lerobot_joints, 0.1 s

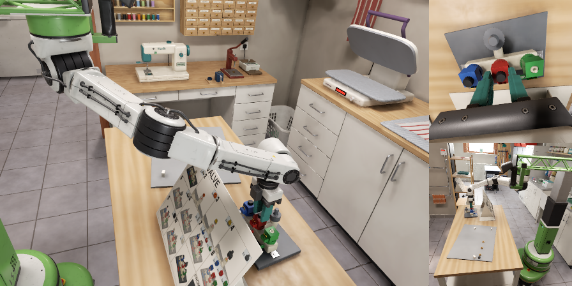R joints 62 85 -112 62 -84 69 -10, 842 -286 102, 0 0 -100, 16 -99 0, 30. Torso joints 563. Base. Camera 466 -865 769, 28 80 -53, 95 -29 7
{"j1.pos": 62.3, "j2.pos": 85.5, "j3.pos": -111.5, "j4.pos": 62.1, "j5.pos": -84.0, "j6.pos": 68.7, "j7.pos": -9.6, "grip.pos": 32, "t1.pos": 563.5, "forward.pos": 0.0, "left.pos": 0.0, "turn_left.pos": 0.0}

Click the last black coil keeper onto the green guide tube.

{"j1.pos": 62.4, "j2.pos": 85.8, "j3.pos": -111.5, "j4.pos": 62.6, "j5.pos": -83.9, "j6.pos": 68.9, "j7.pos": -9.3, "grip.pos": 32, "t1.pos": 563.5, "forward.pos": 0.0, "left.pos": -0.2, "turn_left.pos": 0.0}
